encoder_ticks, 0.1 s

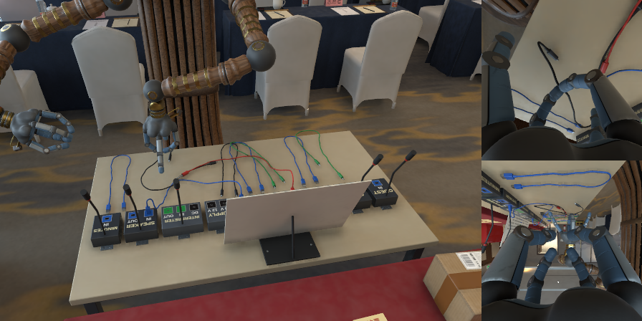R joints 88 73 -103 84 136 -84 -147, 535 -464 223, 0 87 -49, -71 34 62, 38, tips 0 -29 179, 28 0 179, 0 29 179, -29 0 179. L joints 9 74 -109 104 69 -76 4, 480 -129 73, -1 0 -100, 10 100 0, 0, tips 0 6 162, 116 0 177, 0 -7 163, -122 0 175. Torso joints 384. Base. Camera 1773 -47 965, -79 15 -60, 19 98 0
3051,2882,880,3002,3591,1095,370,38,0,-29,179,28,0,179,0,29,179,-29,0,179,2154,2886,803,3226,2833,1187,2095,0,0,6,162,116,0,177,0,-7,163,-122,0,175,384,0,0,2048

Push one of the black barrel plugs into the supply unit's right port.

3050,2881,880,3001,3591,1094,369,38,0,-29,179,28,-1,179,0,28,179,-28,0,179,2132,2869,793,3174,2823,1207,2059,0,0,-5,152,116,0,177,0,12,146,-122,0,175,384,0,0,2048
